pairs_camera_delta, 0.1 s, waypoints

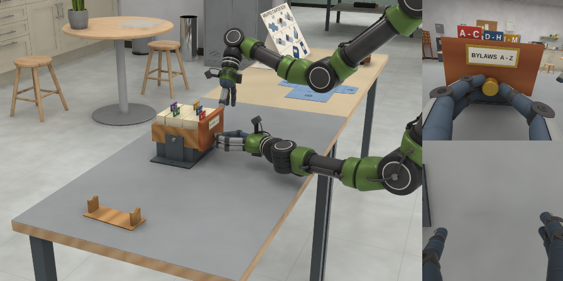R 49 -108 1920, -8 92 39, 25 -36 90, 126, tips 0 -79 143, 12 78 145, -12 77 145. L 30 -11 1677, -91 -15 39, 41 -33 85, 20, tips 0 16 145, 12 -19 147, -12 -22 146. Base. Camera 691, 0 -93 -37

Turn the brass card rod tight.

R: position x=-1 y=+1 z=+0 rotation rx=+0.2 ry=-0.6 rz=+0.1 thumb thumb_x=+0 thumb_y=-1 thumb_z=+0 index index_x=+0 index_y=+1 index_z=+0 middle middle_x=+0 middle_y=+0 middle_z=+0 | L: rotation rx=+3.5 ry=+0.2 rz=-1.6 grip=-19 thumb thumb_x=+0 thumb_y=-13 thumb_z=-5 index index_x=+0 index_y=+11 index_z=-4 middle middle_x=+0 middle_y=+11 middle_z=-3 | base forward=-1 left=+0 turn_left=+0.0
